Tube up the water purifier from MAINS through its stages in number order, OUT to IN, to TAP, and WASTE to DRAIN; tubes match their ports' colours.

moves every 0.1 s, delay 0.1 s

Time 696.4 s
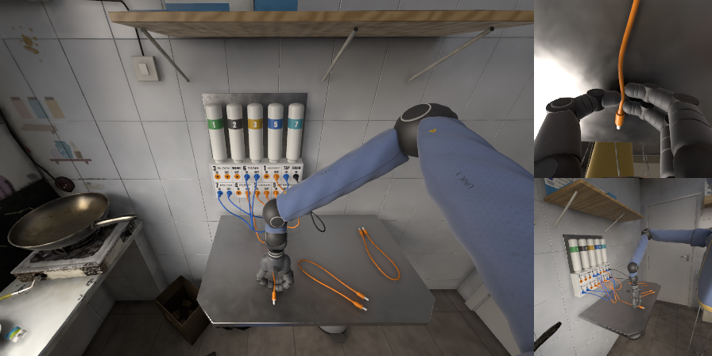C531 R505696363500600492600500497002t500486659i515511660m485510661e586537359 E507531

Rt500501499i500499500m500498499
Rt500503498i500498499m500497498
Rt500506497i500497498m500496497
Ri500497499
R499500499
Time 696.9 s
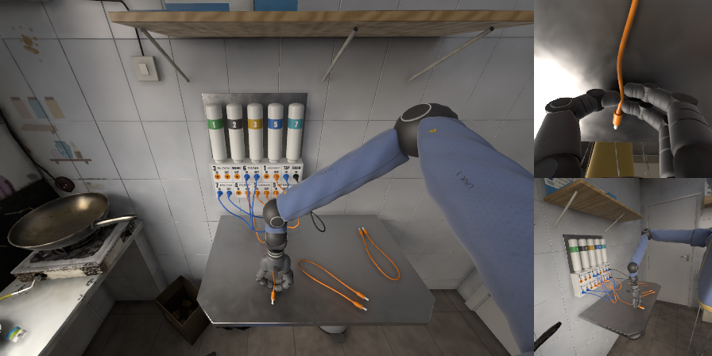C531 R505696363500600492600500497001t500486659i515510659m485508661e586537359 E507531

R499496499
R499490499
R499483499
R499478499
R499475499
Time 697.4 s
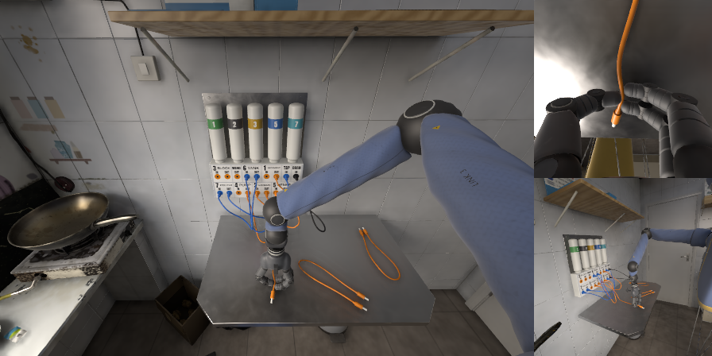C531 R505692363500600491600500497000t500486659i515510660m485508660e587534358 E507531

R499476499
R499486499
hold
hold
hold
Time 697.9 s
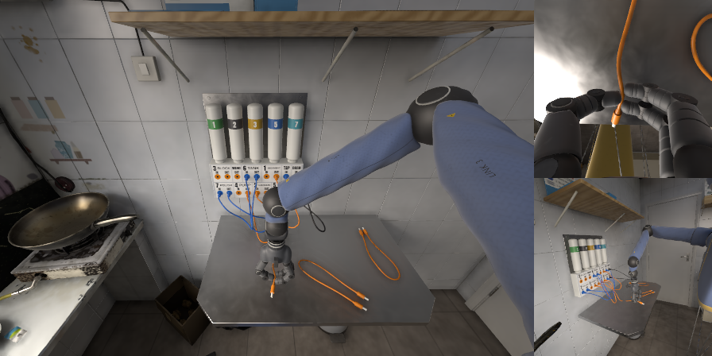C531 R505684363500600491600500497000t500486659i515510660m485508660e589528356 E507531

hold
R499501499
R499510499e496508503
R499521500e494515505
R499524500
